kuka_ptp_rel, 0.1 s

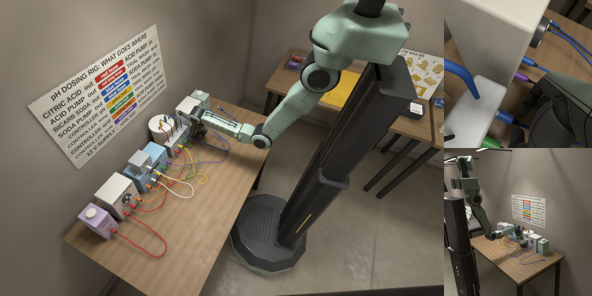R joints 8 13 82 -13 -88 101, 606 -95 900, 29 36 -89, -21 -88 -42, 8, tips 20 37 128, 23 76 131, 8 53 84, -14 50 74. Torso joints 830. Base. Camera 207 738 1976, 16 -60 -78, -96 -29 3

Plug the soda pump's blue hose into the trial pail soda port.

GRIP(6.7)
SET_thumb({thumb_x 1.6, thumb_y 1.2, thumb_z 0.1})
SET_index({index_x 1.4, index_y -3.0, index_z -1.0})
SET_middle({middle_x 0.0, middle_y -0.7, middle_z 1.6})
